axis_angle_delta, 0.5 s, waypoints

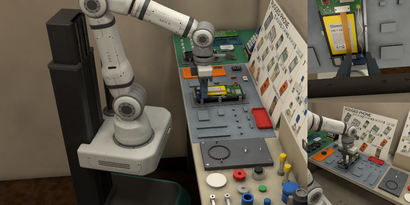R 331 26 48, 0 0 -100, 30 -95 0, 29. Camera 584 -1363 930, -25 80 -55, 96 26 -6

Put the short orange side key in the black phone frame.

position: 2.4 3.5 1.5; rotation: 0.00 0.00 -1.00 22.0; gripper: 2.0
